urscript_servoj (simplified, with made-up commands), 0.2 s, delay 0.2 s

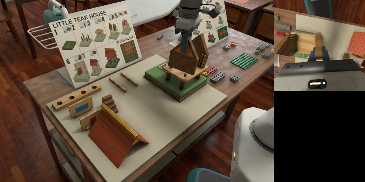R joints 16 6 113 0 67 -6, 440 -109 258, -11 3 -99, 17 98 1, 18. Torso joints 464. Base. Camera 346 620 651, 27 -71 -66, -92 -40 5
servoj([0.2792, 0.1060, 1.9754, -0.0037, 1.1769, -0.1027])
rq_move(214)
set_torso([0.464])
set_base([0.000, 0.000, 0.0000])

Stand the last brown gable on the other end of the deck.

servoj([0.3604, 0.1765, 1.9086, 0.0103, 1.1727, 0.0381])
rq_move(255)
set_base([0.000, 0.000, -0.0001])
